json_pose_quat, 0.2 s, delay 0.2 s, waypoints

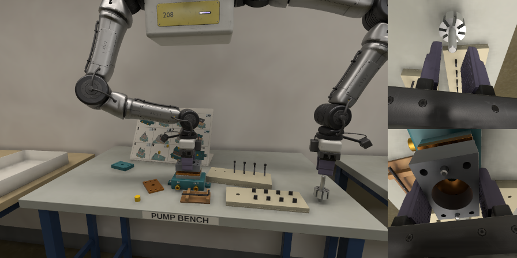R 90 -3 950, 1 0 -100, -100 2 -1, 58. L 155 449 976, 0 0 -100, 96 -29 0, 28. Base. Camera 817 111 1240, -97 -13 -21, -13 99 -1
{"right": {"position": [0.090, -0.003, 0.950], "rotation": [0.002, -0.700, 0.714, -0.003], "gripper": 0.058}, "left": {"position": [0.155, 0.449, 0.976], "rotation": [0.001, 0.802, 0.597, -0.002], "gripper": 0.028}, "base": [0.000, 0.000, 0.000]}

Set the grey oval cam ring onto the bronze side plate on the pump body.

{"right": {"position": [0.089, -0.002, 0.946], "rotation": [-0.001, -0.697, 0.717, 0.000], "gripper": 0.048}, "left": {"position": [0.155, 0.450, 0.976]}}
